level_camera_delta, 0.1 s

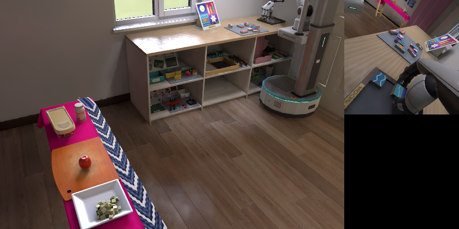R 1130 960 3577, 1 100 -1, -83 0 -55, 38, tips 22 36 177, 33 95 178, 9 95 178, -15 61 80, -31 59 72. Base. Camera 1005, 0 54 84, 100 -1 0

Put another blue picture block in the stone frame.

R500500500500500500503t500499500i500502500m500502500r500500500l501499500 B500500500
